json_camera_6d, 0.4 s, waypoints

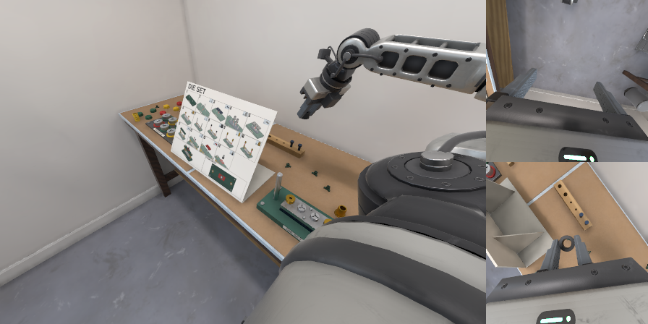R 196 -154 562, -19 37 91, 92 -26 30, 28. L -424 50 128, 0 76 65, -70 46 -55, 110. Base. Head -46 40. Camera 1264, 0 -77 -64
{"right": {"position": [0.196, -0.154, 0.562], "rotation": [-0.343, -0.893, 0.293, 0.920, -0.256, 0.297], "gripper": 0.028}, "left": {"position": [-0.424, 0.050, 0.128], "rotation": [0.719, 0.449, -0.531, -0.695, 0.464, -0.549], "gripper": 0.110}, "base": [0.000, 0.000, 0.000], "head": [-0.800, 0.700]}

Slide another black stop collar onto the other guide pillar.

{"right": {"position": [0.195, -0.154, 0.562], "rotation": [-0.343, -0.892, 0.295, 0.920, -0.256, 0.296], "gripper": 0.000}, "left": {"position": [-0.424, 0.049, 0.129], "rotation": [0.719, 0.448, -0.532, -0.695, 0.464, -0.549], "gripper": 0.110}, "base": [-0.050, 0.000, 0.000], "head": [-0.799, 0.700]}
